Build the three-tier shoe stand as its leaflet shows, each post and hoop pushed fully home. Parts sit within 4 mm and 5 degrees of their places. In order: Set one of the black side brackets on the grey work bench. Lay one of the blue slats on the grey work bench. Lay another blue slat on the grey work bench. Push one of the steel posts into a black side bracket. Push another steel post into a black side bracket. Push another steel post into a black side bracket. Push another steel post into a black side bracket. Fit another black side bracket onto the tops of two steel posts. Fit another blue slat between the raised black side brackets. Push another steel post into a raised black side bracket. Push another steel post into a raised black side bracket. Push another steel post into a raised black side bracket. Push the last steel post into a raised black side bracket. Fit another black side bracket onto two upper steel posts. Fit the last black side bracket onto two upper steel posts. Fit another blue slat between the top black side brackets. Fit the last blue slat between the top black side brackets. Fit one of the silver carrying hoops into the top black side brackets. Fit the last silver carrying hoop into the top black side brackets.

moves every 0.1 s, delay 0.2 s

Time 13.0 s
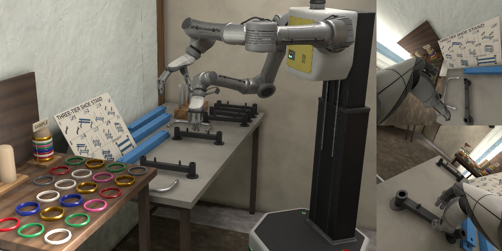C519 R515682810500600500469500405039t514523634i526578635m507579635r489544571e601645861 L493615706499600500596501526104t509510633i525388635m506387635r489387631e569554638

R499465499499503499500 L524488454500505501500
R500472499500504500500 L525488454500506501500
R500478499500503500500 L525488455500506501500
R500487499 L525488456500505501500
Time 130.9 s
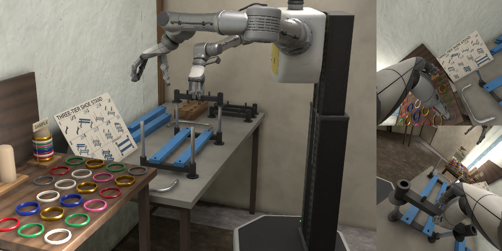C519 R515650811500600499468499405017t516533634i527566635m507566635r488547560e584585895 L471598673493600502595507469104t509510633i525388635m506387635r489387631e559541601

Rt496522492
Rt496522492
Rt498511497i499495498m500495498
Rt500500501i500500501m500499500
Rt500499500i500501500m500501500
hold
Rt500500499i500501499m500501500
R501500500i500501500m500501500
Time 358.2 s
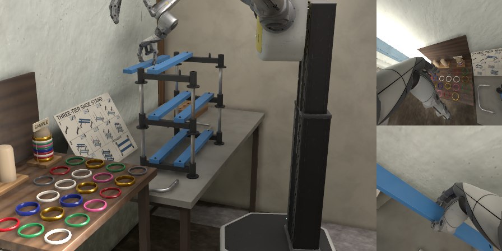C519 R452608841499600500407499536040t514520634i526576635m507576635r489546560e529503877 L459539650514599504596486525104t509510633i525388635m506387635r489387631e548508608

R505447487t500527493
R507448482500499500500t500526493
R509454475t500526493e506478491
R513467464500499499500t500526493
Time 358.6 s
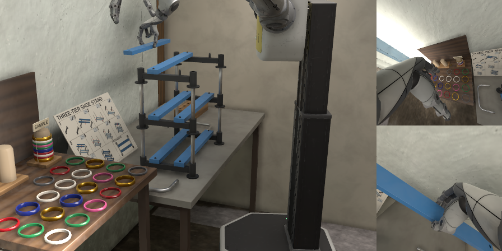C519 R454585836499600500406499535040t514520634i526576635m507576635r489546560e537493878 L459539650514599504596486525104t509510633i525388635m506387635r489387631e548508608

R517481455500499499500t500527494
R522490452t499526494
R525493453500499500500t499527494
R528493455t499527493e486485473
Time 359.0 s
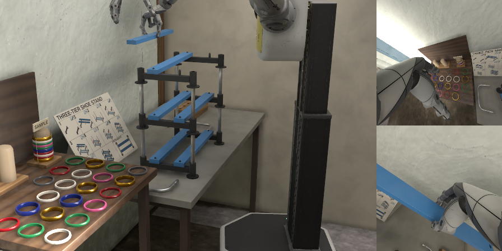C519 R461576818499600501406499534040t514520634i526576635m507576635r489546560e535486870 L459539650514599504596486525104t509510633i525388635m506387635r489387631e548508608

R531493456t499527493e487484471
R533493457500499499500t499527493e488485471
R534493458t499527493e488486470
R534492459t499527493e488486468
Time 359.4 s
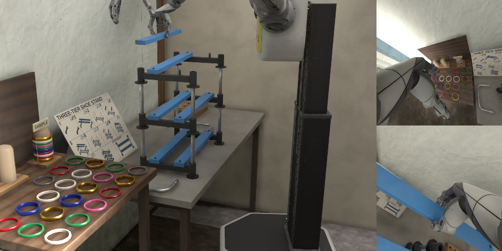C519 R474573799499600501405499533040t514520634i526576635m507576635r489546560e530479859 L459539650514599504596486525104t509510633i525388635m506387635r489387631e548508608

R535493460t499527493e489485466
R536494461t499527493m500489496e490486463
R537495461t499527493e490487460
R537498461500499500500t499527493e490489455
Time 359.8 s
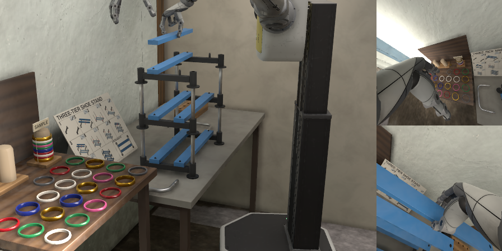C519 R488571781499600501405499532040t514520634i526576635m507576635r489546560e526472844 L459540649514599504596486525104t509510633i525388635m506387635r489387631e547508608

R537503461t499527493e489492451
R534511464t499527493i498487497e487497448
R531518468t499527493e485503448
R523524476t499527493e485510455
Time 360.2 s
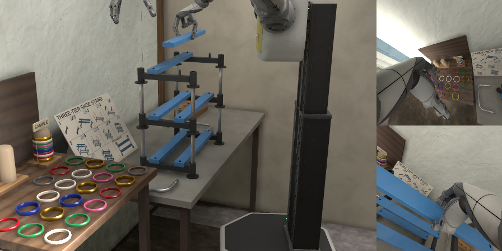C519 R503573764499600501405498532040t514520634i526576635m507576635r489546560e522468822 L459539649514599504596486525104t509510633i525388635m506387635r489387631e547508608

R515527485499500499500t499526493e485515464
R508523493t499526493
R505517499t498526493
R503510501t498526493
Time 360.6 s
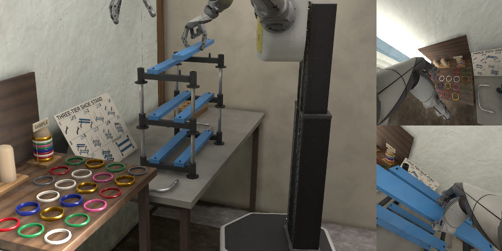C519 R510583756500600501405499532040t514521634i526576636m507576635r489546560e516473805 L459540649514599504596486525104t509510633i525388635m506387635r489387631e547508608

R502504501t498526493
Rt498526493
Rt498526494
R501499501t498526494
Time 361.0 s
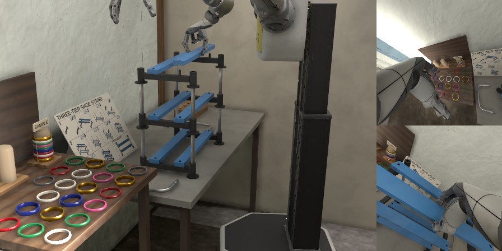C519 R511586756500600501405500532040t514521634i526576636m507576635r489546560e514475803 L459539650514599504596486525104t509510633i525388635m506387635r489387631e547508608

Rt498526494
Rt498526493
Rt498527493
R502499502t498527493
Rt498526494
Rt498526494
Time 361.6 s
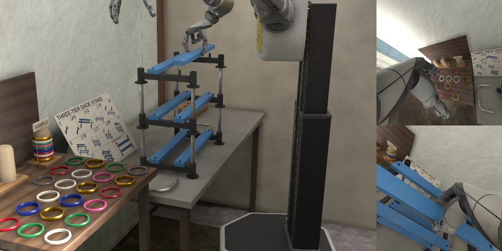C519 R510586756500600500405500532040t514521634i526576636m507576635r489546560e514475804 L459540650514599504596486525104t509510633i525388635m506387635r489387631e547508608

Rt498526493
Rt498526493
Rt498527493
R502502501t498526494
R502506501t498526494
R502509502t498526493
R501508502t498526493
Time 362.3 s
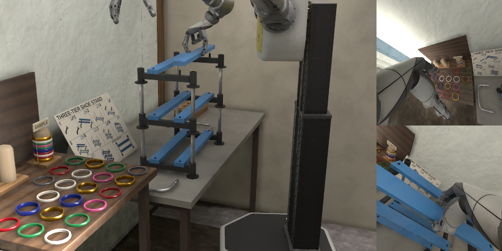C519 R511588757500600501405500532040t514520634i526576636m507576635r489546560e514476803 L459539650514599504596486525104t509510633i525388635m506387635r489387631e547508608

R501506501t498526493
R502505501t498526493
R502505501t498526494
R502506501t497526494
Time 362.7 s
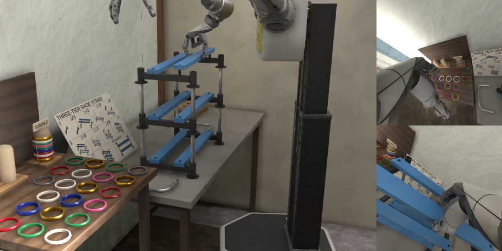C519 R511592757500600500405500532040t514521634i526576636m507576635r489546560e512478801 L459540650514599504596486525104t509510633i525388635m506387635r489387631e547508608

R501507501t497526493
R501509501t497526493
R501509501t497526493
R502508501t497526493
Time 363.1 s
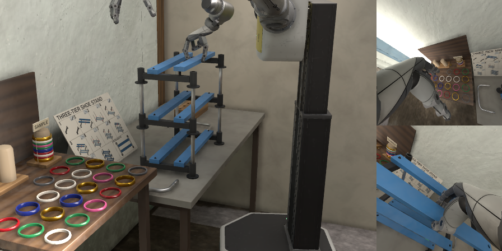C519 R511595757500600500405500532040t514520634i526576636m507576635r489546560e510481799 L459539649514599504596486525104t509510633i525388635m506387635r489387631e547508608

R502505501t497526493
Rt497526493
Rt497526494
Rt497526494
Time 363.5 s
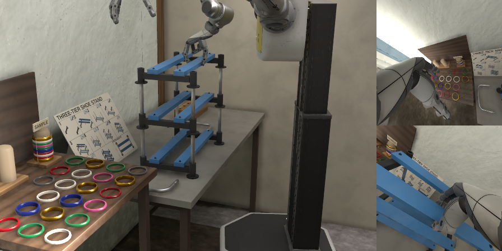C519 R511597757500600501405499532040t514520634i526576636m507576635r489546560e509483798 L459539649514599504596486525104t509510633i525388635m506387635r489387631e547508608

Rt497526494
R501501501t498514498i499493499m500494499
Rt500501500i500500501m500500501
Rt500499500i500501500m500501500
hold
Ri500501499m500501499
Rt500499500i500501500m500501500
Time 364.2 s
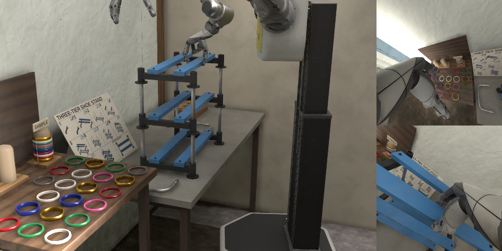C519 R511597757500600501405499532043t513518634i526577636m507577635r489546560e509483798 L459540649514599504596486525104t509510633i525388635m506387635r489387631e547508608

Rt499496500i500505500m500505500r500500501
Rt499493500i500510500m500509500r500498505
Rm500509500r500499506
Rt500498500r500499506
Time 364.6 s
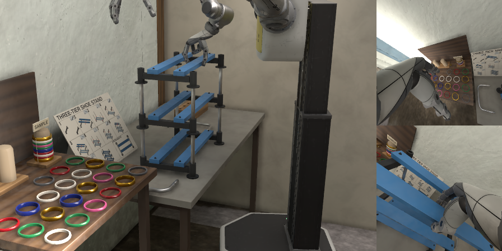C519 R511598757500600501405500532053t513515634i526583636m507583635r489546562e509484797 L459540649514599504596486525104t509510633i525388635m506387635r489387631e547508608

Rt500501500r500499506
hold
Rr500499503
hold
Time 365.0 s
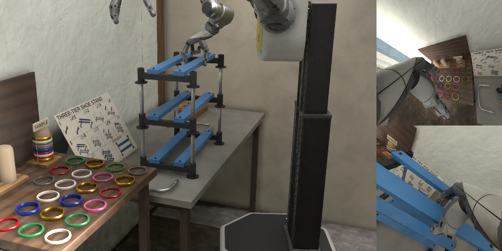C519 R511598757500600501405500532059t512513634i526588636m507588635r489543571e509484797 L459539649514599504596486525104t509510633i525388635m506387635r489387631e547508608

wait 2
Lr500509501
Lr499540495
Li501500500r500566467
Lr500555446
Lr502525452
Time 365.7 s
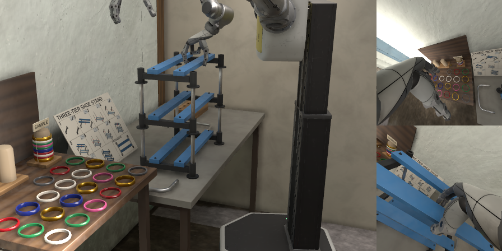C519 R511598757500600501405500532059t512513634i526588636m507588635r489543571e509484797 L459539649514599504596486525104t509510633i525388635m506387635r488416630e547508608

Lr501503474
Lr501500491
Lr500500496
R501493501 L503505502500498500500t501495501i500504501m500503500r500500498
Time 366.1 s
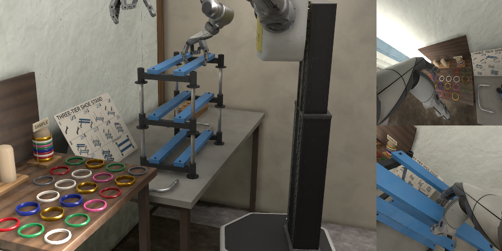C519 R511598757500600501405500532059t512513634i526588636m507588635r489543571e509484797 L459539649514599504596486525104t509510633i526388635m506387635r489456574e547508608

R501481501e509485510 L504516503500495500500t501491501i500508501m500507500
R499474507e513479520 L506529504499491500500t502489500i500510500m500510500
R496474517 L507540504498487500500t502490500i500510500m500511500
R491479531499501500500 L508546505498484500500t502491500i500509500m500511500
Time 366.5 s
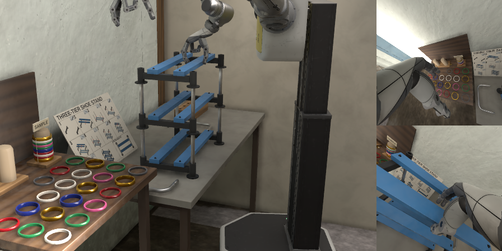C519 R511593757500600500405500532059t512513634i526588636m507588635r489543571e512478802 L460545650514599504594485530093t510503634i526394636m506392635r489456572e548509608

R485485543499502499500 L507546506499483501500t502491500i500510500m500511500
R482488550499503499500e515494564 L506544506499482500500t502490500i500510500m500510500
R481489552499504498500e520497565 L506541505498482500500t502489500i500510500m500510500
R482489552499505498500e524500565 L507539503498482500500t502490500i500510500m500511500
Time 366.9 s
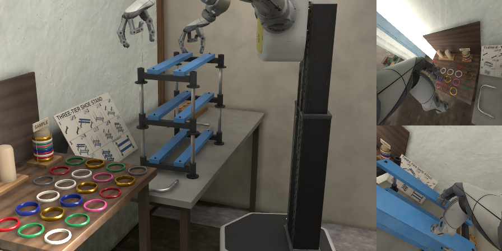C519 R505585771501600499406501533059t512513634i526588636m507588635r489543571e518473826 L462564651512599506584487552068t512491634i526407636m506407635r489456572e546513607

R483489552499506497500e528504563 L507538503498482500500t502491500i500510499m500511500
R483489551499506497500 L506536502498481500500t501491500i500510499m500511500
R483489552499506497500 L505534503498481500500t501492500i500506500m500505500
R483489553499507497500 L506534504498482500500t500498500i500504500m500505500
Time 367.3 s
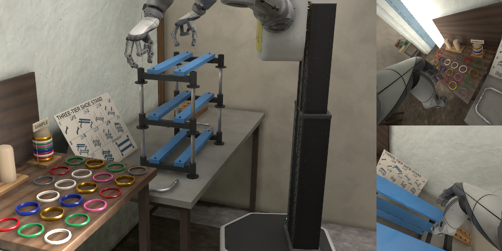C519 R497580793505600497409506540059t512513634i526588636m507588635r489543571e530474854 L464582653511599507567488573042t514479634i526420635m506421635r489456572e539518609

R483489553499508497500 L506533504498482500500t500498500i500503500
R484489553498507497500e534513536 L506533504498481500500t500495499i500503499m500504499r500500499
R485489552498507497500 L506532504498481500500t500500501i500501500m501500500r500500499
R485489552499507497500e527520530 L506532503498482500500t500499500m500501500
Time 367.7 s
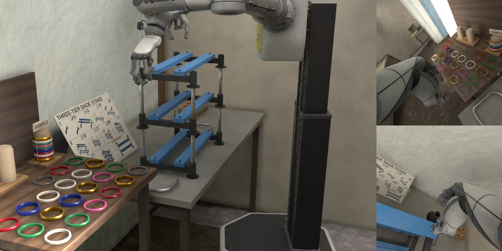C519 R488575818510599493414512550059t512513634i526588636m507588635r489543571e546480874 L466598654509599507541490591029t515472634i526427635m506427635r489456571e531525612

R485489552499507497500e523524528 L506531503499482500500t500491498i499504500m500504499r500500498
R485489553499507497500e521520522 L506531504499482500500t500499500i500500501m500499500r500500501
R486489553499506497500e517514515 L506530505498482501500i500499500r500500501e482519513
R487489551499505498500e514510511 L507531505498482500500t499505501m500497501
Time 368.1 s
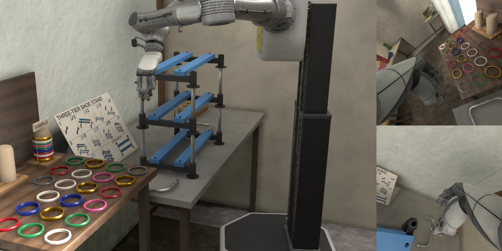C519 R481571840514598489421518558059t512513634i526588636m507588635r489543571e557489886 L468612656507600507515492599021t516467633i525429635m507430635r489456570e524533616

R487490550499504499500 L508530505498482500500
R488491546500503499500 L508531505499481500500
R490492540500502499500 L508530505499481500500
R492492531 L509531506499482500500
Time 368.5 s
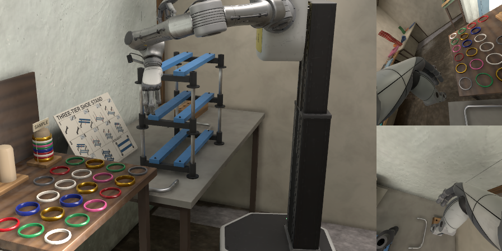C519 R476567859516598486424521562059t512513634i526588636m507588635r489543571e564494891 L471624658505600506491494599029t515472634i525427635m507427635r489456571e518542621

R494494524 L510531507498482500500
R497496515 L510530508498482501500
R499497506 L511530509499482501500
R501498500 L514530511499482500500
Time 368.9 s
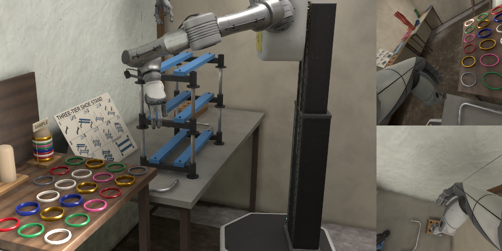C519 R472565872517597486425522563059t512513634i526588636m507588635r489543571e565496893 L474638661503600505464497593029t515472634i525427635m507427635r489456571e515553626

L515529514499482500500
L516529516499482500500
L516530516499481500500
L516532515499481500500
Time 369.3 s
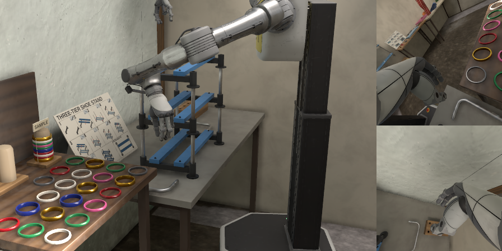C519 R472564873517598486425522563059t512513634i526588636m507588635r489543571e565496893 L480652667501600503437498578029t515472634i525427635m507427635r489456571e513564630

L514536513499482501500
L512540511499482501500
L510544509499482501500
L507543506499485500500
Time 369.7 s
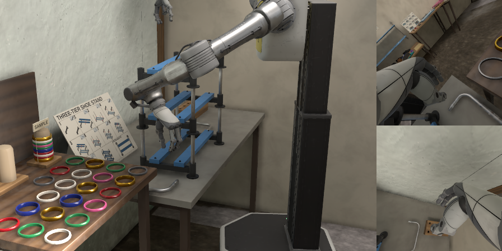C519 R472564873517598486425522563059t512513634i526588636m507588635r489543571e565496893 L485666672501600501420500560029t515472634i525427635m507427635r489456571e514577636

L505538503500488500500
L503530502500490501500
L502523500500493501500
L502515500500496501500
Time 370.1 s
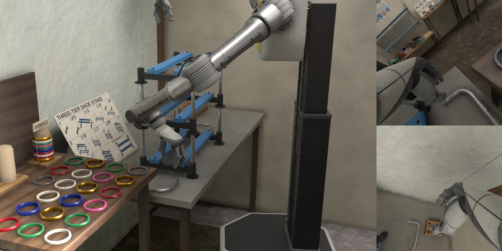C519 R472564873517598486425522563059t512513634i526588636m507588635r489543571e565496893 L488684675501600500409501542029t515472634i525427635m507427635r489456571e516588642

L501507499
hold
hold
L501499500
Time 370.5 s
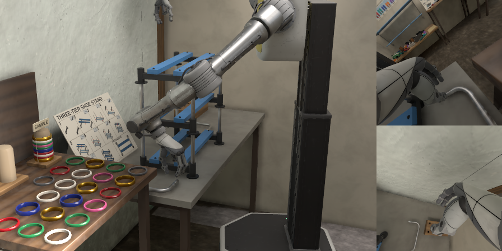C519 R472564873517598486425522563059t512513634i526588636m507588635r489543571e565496893 L488689675500600500407500536029t515472634i525427635m507427635r489456571e517591644

hold
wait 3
R501498497 L500500499
L500500498
hold
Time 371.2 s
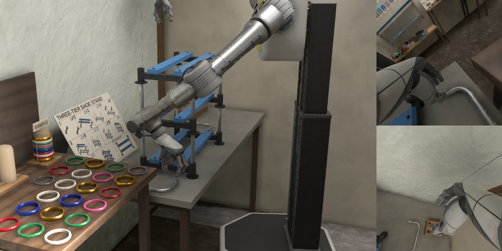C519 R472564873517598486425522563059t512513634i526588636m507588635r489543571e565495893 L488689675500600500407500537029t515472634i525427635m507427635r489456571e517591644

hold
hold
L501509499
L501519499
L501524499
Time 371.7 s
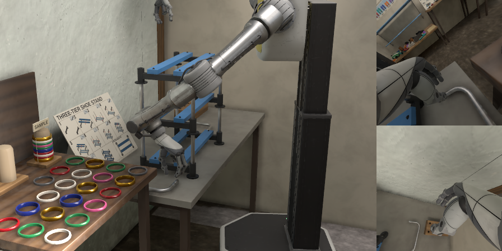C519 R472564872517598486425522563059t512513634i526588636m507588635r489543571e565495892 L488690675500600500407500537029t515472634i525427635m507427635r489456571e517591645

L501524499500500500500
L501520499
L501514499
L501507500
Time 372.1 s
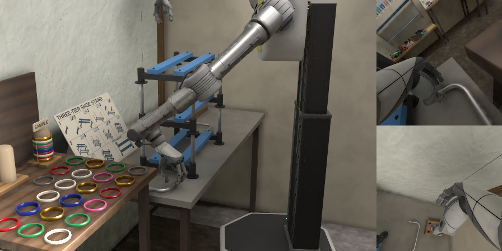C519 R472564872517598486425522563059t512513634i526588636m507588635r489543571e565495892 L488700674501600500407501537029t515472634i525427635m507427635r489456571e517597651

hold
Lt501497500i500502500m500504500
Lt501495500i500504500m500505500
Lm500505500
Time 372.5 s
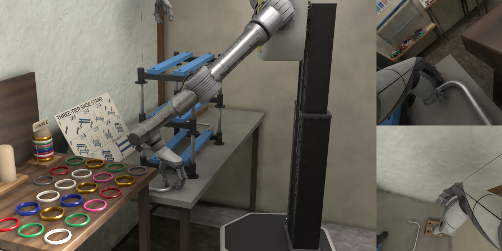C519 R472564873517598486425522563059t512513634i526588636m507588635r489543571e565495892 L488702675500600500407500537029t515471634i525427635m507427635r489456571e517598652

Lt501495500i500504500m500505500
L502502498t501495500i500504500m500505500
Lt501495500i500504500m500505500
Lt501494500i500504501m500500499
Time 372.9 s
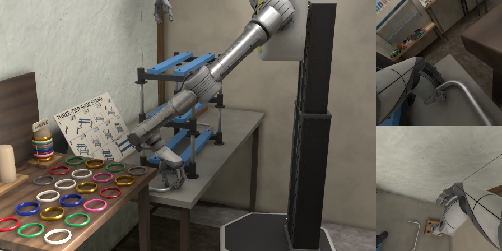C519 R472564873517598486425522563059t512513634i526588636m507588635r489543571e565495892 L487702675500600500407500537020t515469635i525432635m507434636r489456571e517598652

R501499498 Lt501493499i500504500
Lt501492499i500506500m500498500
Lt502491499i500507499
Li500501499
